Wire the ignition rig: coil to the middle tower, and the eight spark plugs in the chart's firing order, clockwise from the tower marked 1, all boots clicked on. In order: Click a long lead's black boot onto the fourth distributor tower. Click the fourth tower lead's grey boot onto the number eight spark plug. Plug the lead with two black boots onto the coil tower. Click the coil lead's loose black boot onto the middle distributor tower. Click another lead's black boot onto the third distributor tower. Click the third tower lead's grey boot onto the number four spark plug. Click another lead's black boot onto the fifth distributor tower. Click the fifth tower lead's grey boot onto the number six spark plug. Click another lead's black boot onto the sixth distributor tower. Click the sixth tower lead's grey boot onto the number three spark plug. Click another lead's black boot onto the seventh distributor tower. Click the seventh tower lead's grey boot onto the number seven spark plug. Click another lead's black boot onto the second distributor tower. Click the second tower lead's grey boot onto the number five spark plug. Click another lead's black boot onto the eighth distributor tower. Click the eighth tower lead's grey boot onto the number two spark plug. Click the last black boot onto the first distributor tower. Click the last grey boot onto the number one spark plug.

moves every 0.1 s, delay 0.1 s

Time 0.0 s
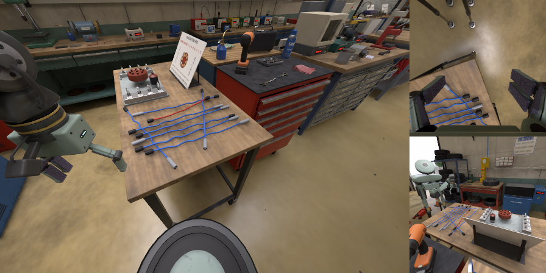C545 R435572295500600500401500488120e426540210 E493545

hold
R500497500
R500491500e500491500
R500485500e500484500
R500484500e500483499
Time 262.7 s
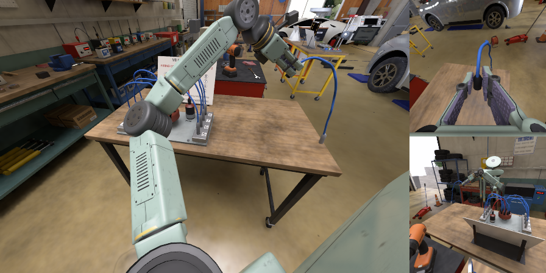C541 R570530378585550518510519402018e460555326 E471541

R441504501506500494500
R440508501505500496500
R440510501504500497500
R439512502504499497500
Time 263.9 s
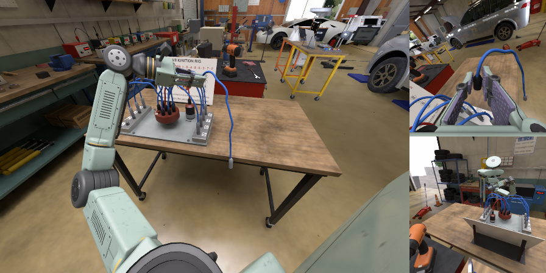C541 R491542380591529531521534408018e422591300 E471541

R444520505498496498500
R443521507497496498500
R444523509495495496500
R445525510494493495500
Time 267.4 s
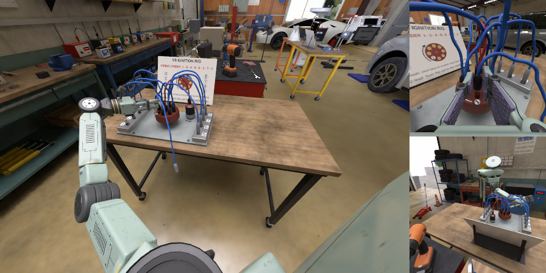C541 R437581407581517556557499418018e422601296 E471541

R500510500
R500509500
R501509500499500500500
R501509501499500501500
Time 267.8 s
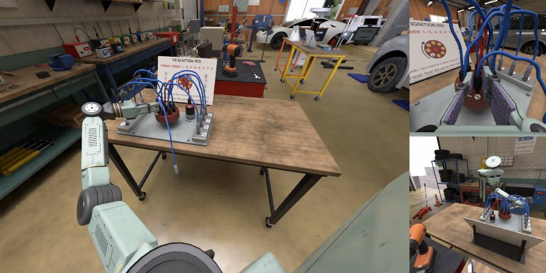C541 R437585407581517556557499418018e423604295 E471541

R500510501499500501500
R500512501
R500512501
R500512501
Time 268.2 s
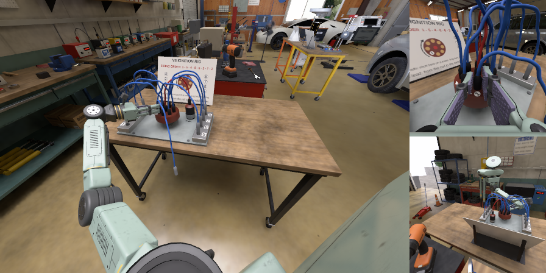C541 R437587407581516556557499418018e423606295 E471541

R500512501
hold
R500506501
R500504501
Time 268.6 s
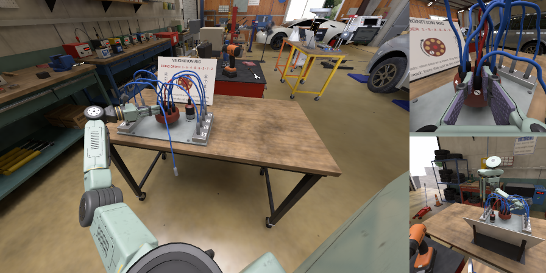C541 R437588407581516556557499418018e423606295 E471541

R499501500499500500500
R499499500
R499498500
R499498500500500500500
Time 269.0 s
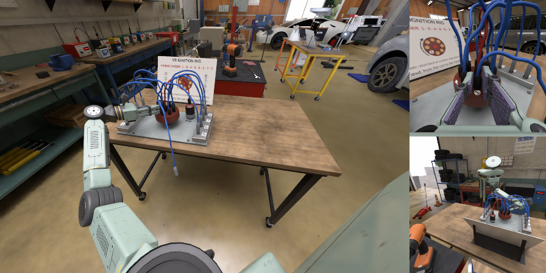C541 R437588407582517555557498418018e423606295 E471541

hold
hold
hold
hold
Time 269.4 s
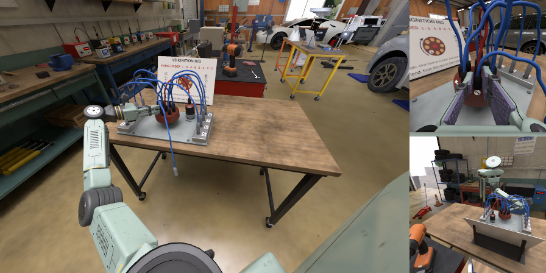C541 R437588407582517555556498417018e423606295 E471541

R500500500500500500500
hold
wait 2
R500500500500500500510
R500500500500500500505
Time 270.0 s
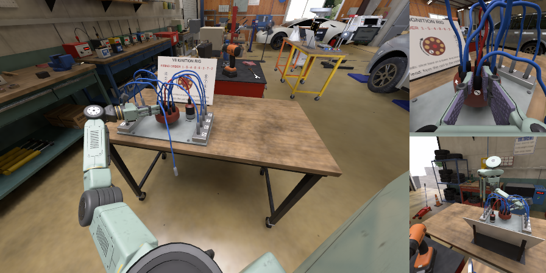C541 R437588407582517555556498417018e423606295 E471541

hold
hold
R499499499
R496497498
R493493495501500500500
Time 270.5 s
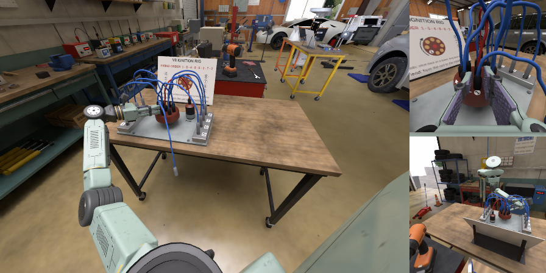C541 R437588407582517555556498417023e423606295 E471541

R489488490
R486487483499500500500
R487491473498499500500
R493500464498498500500
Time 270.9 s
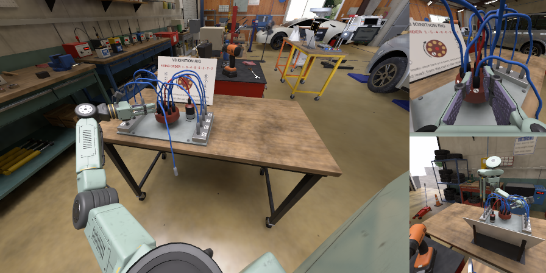C541 R432583402581517555557498418023e420604292 E471541

R500512455496497500500
R505523449495496500500
R509530449495496501500
R512535452495497501500
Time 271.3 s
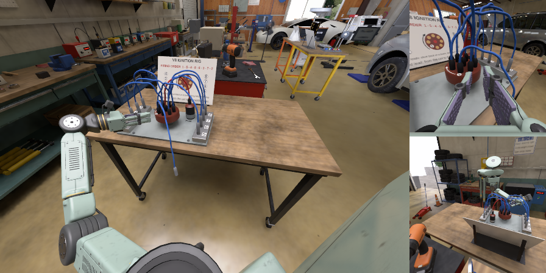C541 R432588383578520559561494421023e417617274 E471541

R515540454495497501500
R517543459495496501500
R518547463494496501500
R519551467494497501500
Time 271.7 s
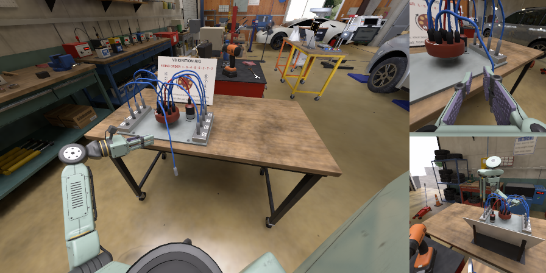C541 R438604364573526563567490427023e425636254 E471541

R519553473495497502500
R520553479495497502500
R519552484495497501500
R516544489495497501500
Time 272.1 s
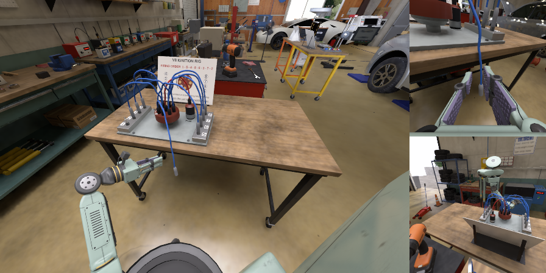C541 R446627351568531566572486432023e443653243 E471541

R511530493
R507518496498500501500
R503508499498500501500
hold
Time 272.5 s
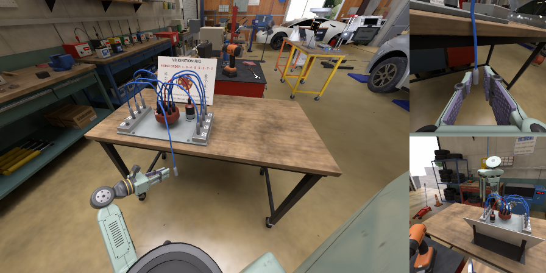C541 R451641348566534567575484435023e458661241 E471541

hold
R503504504500500500510
R507509508
R512514514500500501500
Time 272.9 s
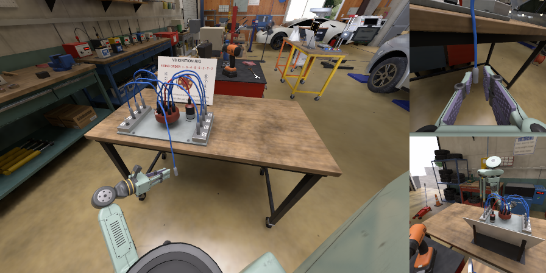C541 R452642349565536567575484436024e459661242 E471541

R515517518
R514516516
R511513512500500501500
R507508507
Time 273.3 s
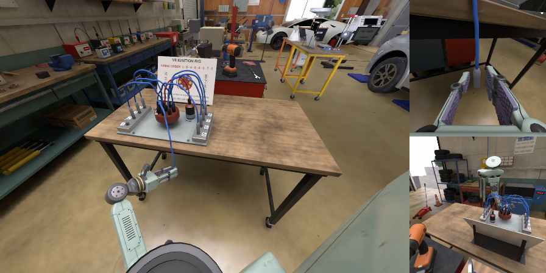C541 R458649355565536567575484436033e462663244 E471541

R504504504
hold
hold
hold
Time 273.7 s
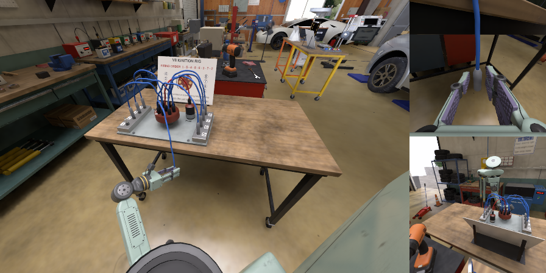C541 R460651357565537567575485435033e464663245 E471541

R500500500500500500467
hold
hold
hold
hold
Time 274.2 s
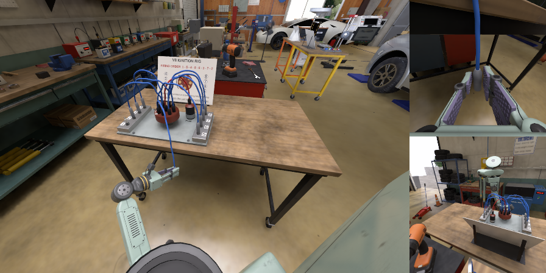C541 R460651357565537567575485435018e464663245 E471541

hold
hold
hold
R500497499
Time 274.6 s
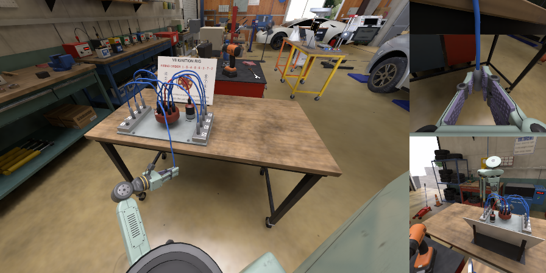C541 R460651357565537567575485435016e464663245 E471541

R499492497
R499484494
R498476492
R498476492
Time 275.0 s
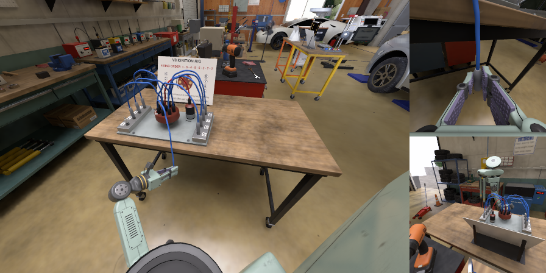C541 R459646356565537567575485436016e462663245 E471541

R499482493
R500490496
hold
R500499500
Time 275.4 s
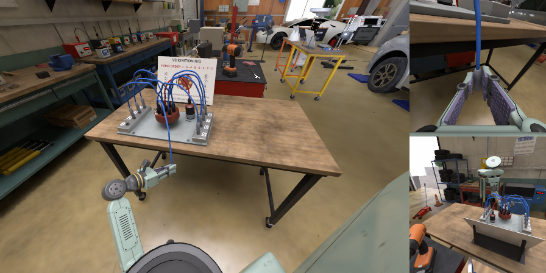C541 R459639353565537567575485435016e458661244 E471541

hold
hold
R495494500500499500500
R489487501500498500500
R480477502501496500500
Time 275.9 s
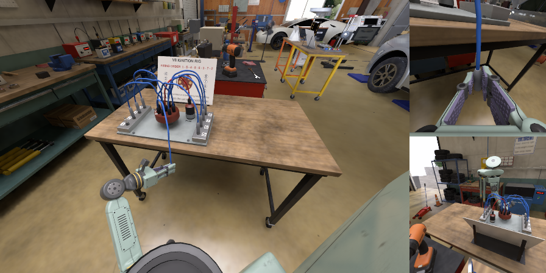C541 R457637353564537567575485436016e457661244 E471541

R472467504502493500500
R466459507503492500500
R463455510504491500500
R463455515503491500500
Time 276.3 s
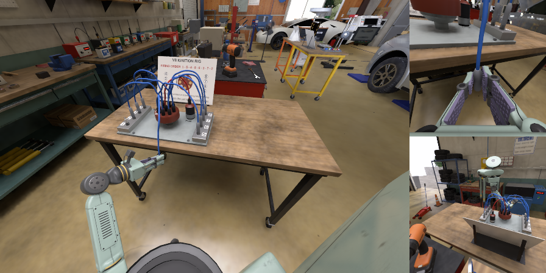C541 R444622356557536574581487443016e444654244 E471541

R464455518503490500500
R464455522504490501500
R465458525504490501500
R465458529503490501500
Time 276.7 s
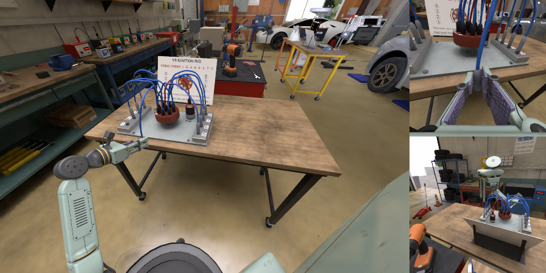C541 R428602364546533582588490454016e428641247 E471541

R465461531503490501500
R466464534503490502500
R465466537503490502500
R465471539503490502500
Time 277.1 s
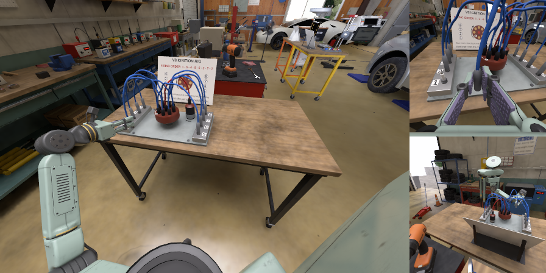C541 R413584378534531589594494466016e417625256 E471541

R465477540503491503500
R469488537502492503500
R475501530502493503500
R483512521502494502500
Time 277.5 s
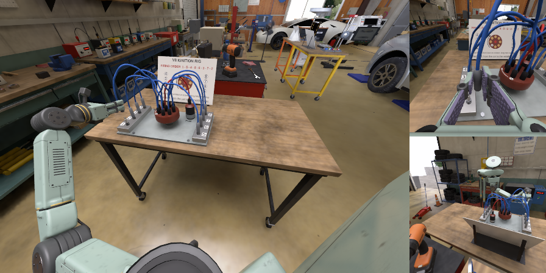C541 R399576395523529593597498477016e412611268 E471541

R490518512
R496517505500498501500
R499512501
hold
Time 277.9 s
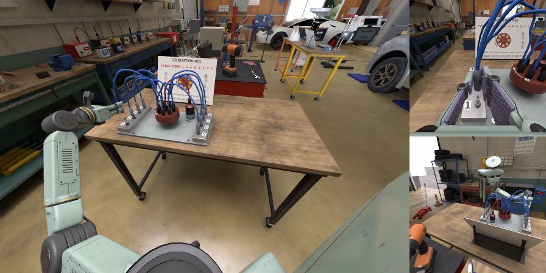C541 R396582399518528594598500481016e413612270 E471541

R500502500
hold
hold
R500504500
R500507500499500500500
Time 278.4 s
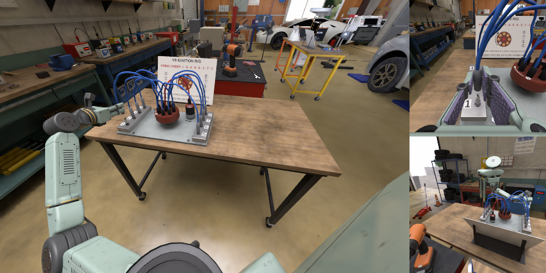C541 R396583399518528594598500481016e414613270 E471541

R500509500
R500510500499500500500
R500510500
R500510500
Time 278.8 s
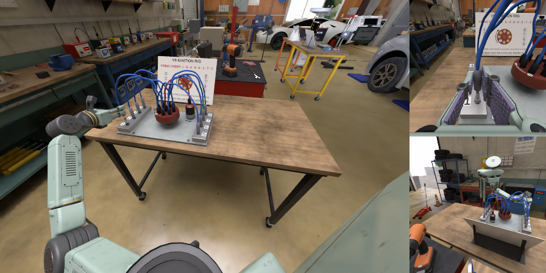C541 R396586399518529594598500481016e414615270 E471541

R500510500499500500500
R500511501
R500512501499500501500
R500512501
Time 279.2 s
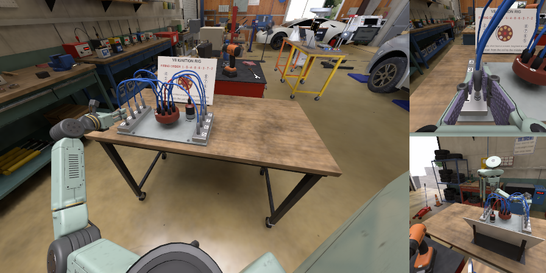C541 R396591399518530594598500481016e415617269 E471541

R500512500499500500500
R500515501
R500514501
R500515501
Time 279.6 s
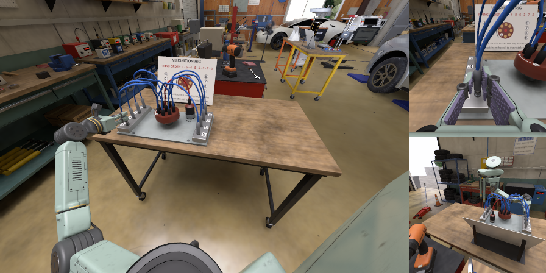C541 R396595399518530594598501481016e416619269 E471541

R500514502497500500500
hold
R500506501
R500503500499500500500
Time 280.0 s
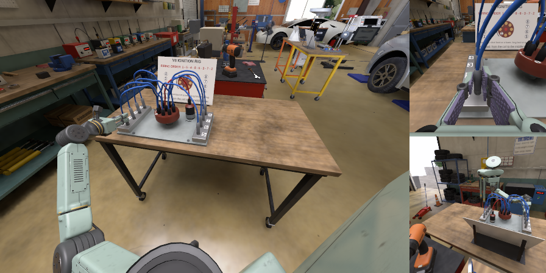C541 R395597400518530594598501481016e417620269 E471541

R500500500500500499500
R500498499
R500497499
hold
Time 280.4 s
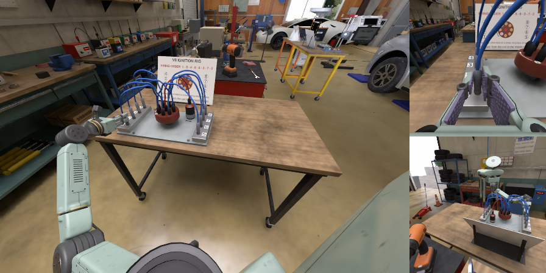C541 R396596399518529594598500481016e417620268 E471541

hold
R500499500
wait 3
R500499499500500500517
hold
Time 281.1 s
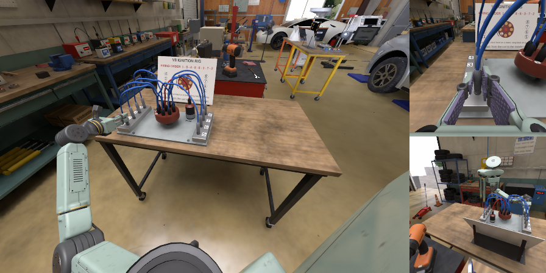C541 R396597399518530594598500481016e417620268 E471541

hold
hold
hold
hold
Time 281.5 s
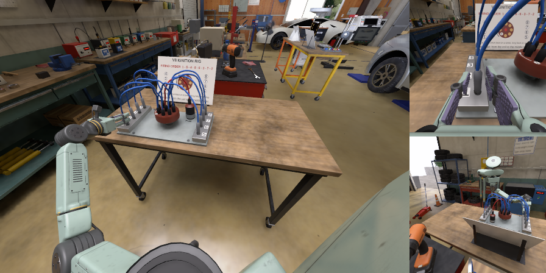C541 R396596399518530594598500481033e417620268 E471541

R500500499
R499498497501500500500
R498493493
R497487486
R495481480499500500500
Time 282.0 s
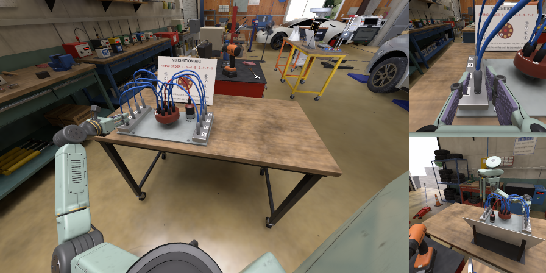C541 R395595397518529594598500481033e416620267 E471541

R490475474497500501500
R485468469495500501500
R480465465493500501500
R478465464491500501500
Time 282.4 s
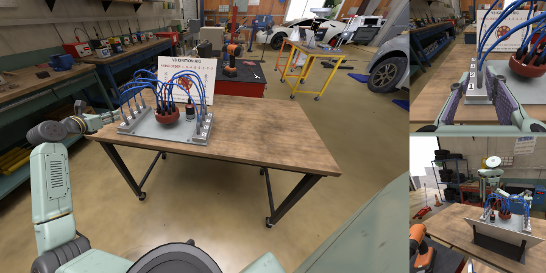C541 R391584386517533593598500482033e412615261 E471541

R477467466491500501500
R481474473492501501500
R486481481494500501500
R492489489497500501500
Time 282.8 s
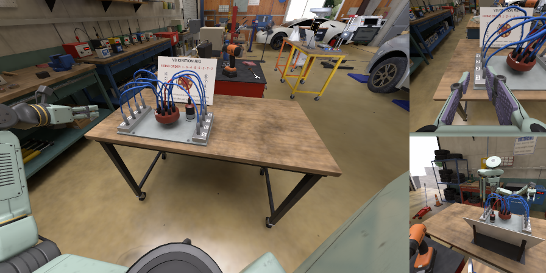C541 R382570372517544588598500481033e406599256 E471541

R496496496
hold
hold
hold
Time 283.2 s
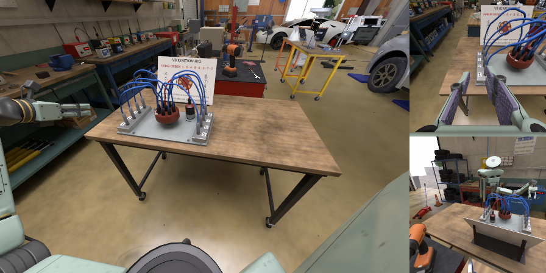C541 R380567369517547587598500481033e405596255 E471541

hold
R500500500
hold
hold
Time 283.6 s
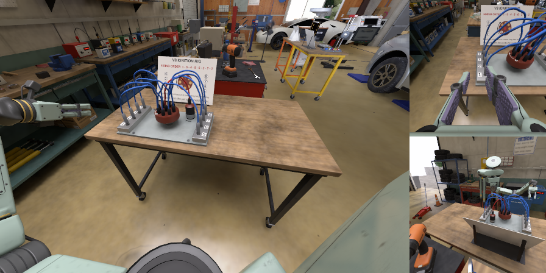C541 R380567369517547587598500481033e405596255 E471541

hold
hold
hold
hold
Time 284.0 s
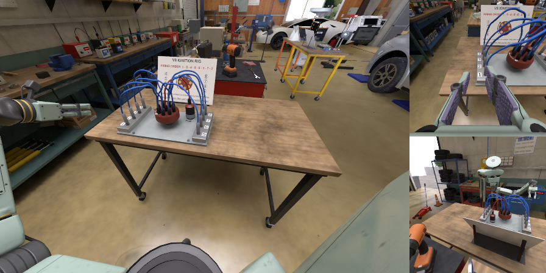C541 R380567369517547587598500481033e405596255 E471541

done
